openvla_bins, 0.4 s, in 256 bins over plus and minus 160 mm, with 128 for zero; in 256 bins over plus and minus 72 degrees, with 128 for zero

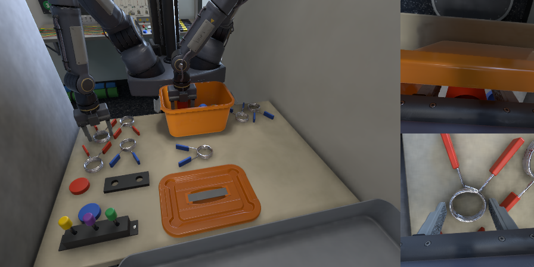R -390 5 823, -1 76 64, 89 -29 35, 68. L -74 -92 908, -1 77 64, 98 -13 17, 68. Base. Camera 557, 1 -77 -64

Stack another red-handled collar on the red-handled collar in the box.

128 125 126 128 128 128 122 128 126 126 128 128 128 152 128 128 128
